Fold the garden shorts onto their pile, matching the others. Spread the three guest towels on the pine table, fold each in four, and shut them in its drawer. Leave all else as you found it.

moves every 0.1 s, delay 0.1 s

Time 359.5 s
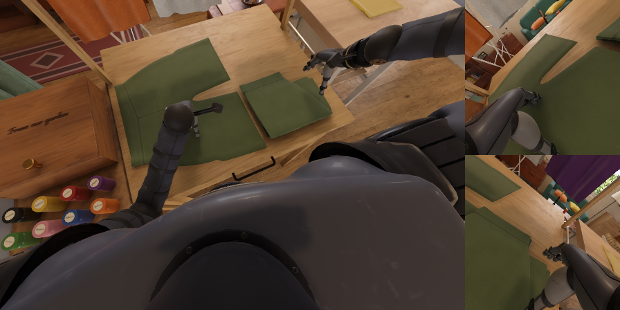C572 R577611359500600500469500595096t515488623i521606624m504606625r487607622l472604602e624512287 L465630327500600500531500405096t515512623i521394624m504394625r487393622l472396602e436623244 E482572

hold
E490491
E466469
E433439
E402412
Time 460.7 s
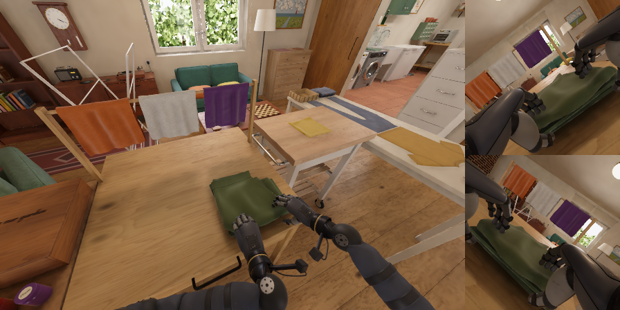C542 R549643326466586538448449569053t514509625i521577625m504577625r488577622l472580609e612615220 L516643309490586550523550417045t515483625i521423626m504423625r488423622l472421610e449634251 E500541

R504484497492500494500 L499485494490500497500
R505483498493501494500t500502500 L497483496491502498500
R505483501494501495500 L494483498493504499500
R504483504496502497500 L490483501495505500500e498501499
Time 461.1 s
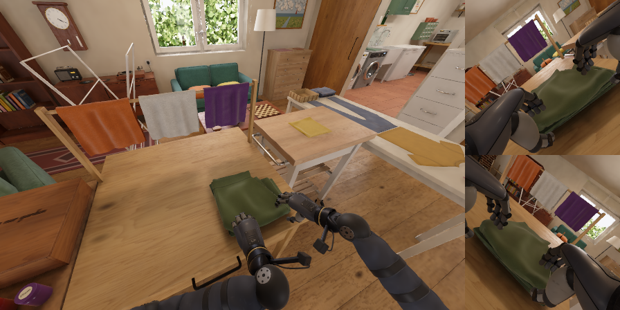C542 R552636324476594526444465575045t515516625i521577625m504577625r488577622l472580609e614613225 L515636306495594535523535409045t515483625i521423626m504423625r488423622l472421610e452634250 E500541

R505483507498502497500 L486484504497507501500e495502495
R506483510498502497500 L482484507497508501500e488501499
R507483512498503498500 L477483509498508500500
R507483516498503498500 L473483512498507500500
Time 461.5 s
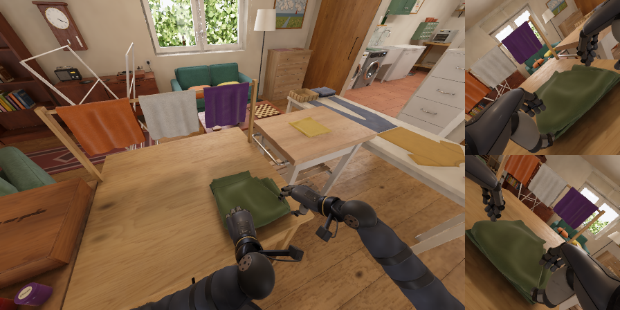C542 R555629327481595523445470578045t515517624i521577625m504577625r488577622l472580609e616612233 L509629308498595530512530405045t515483625i521423626m504423625r488423622l472421610e447634250 E500541

R507483519499502498500 L469483515497507501500
R507483522499502498500 L466483518497508501500
R508483523498502498500 L464483519498508501500e471494515
R507485520498502498500 L469486517498506500500e474493514
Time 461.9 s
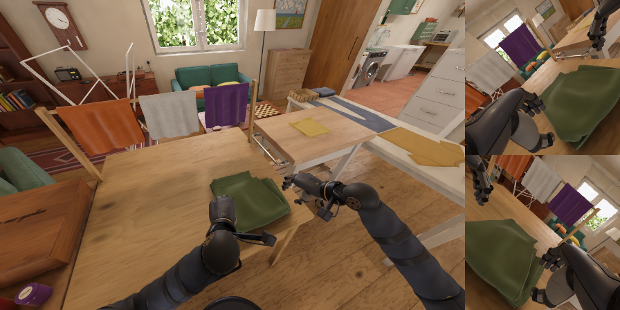C542 R558621336485596522447474581045t515517624i521577625m504577625r488577622l472580609e616610244 L495621314500597526501526403045t515483625i521423626m504423625r488423622l472421610e436633256 E500541

R504490515 L476489513499504500500
R502495508500501499500 L487494507
hold
L501500499500500500500
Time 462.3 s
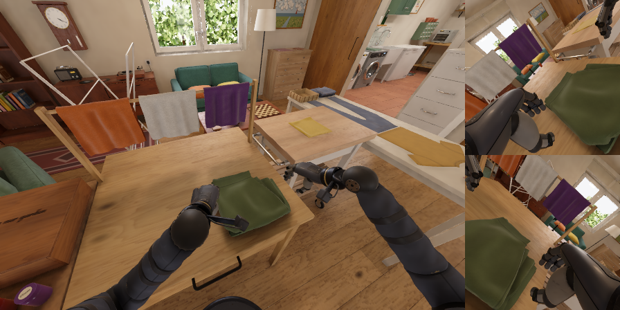C542 R560617341487597520448476582045t515517624i521577625m504577625r488577622l472580609e616609249 L487617319502597525495525403045t515483625i521423626m504423625r488423622l472421609e431631258 E500541

hold
B500500501
B500500509
B500500523
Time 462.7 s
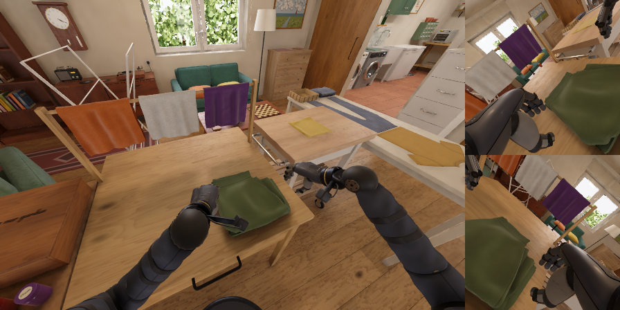C542 R560617341487597520448476582045t515517624i521577625m504577625r488577622l472580609e616609250 L487617319502597525495525403045t515483625i521423626m504423625r488423622l472421609e430631258 E500541

L499500500 B500500540
R498500501 B500500554
B500500563
L498500500 B500500567
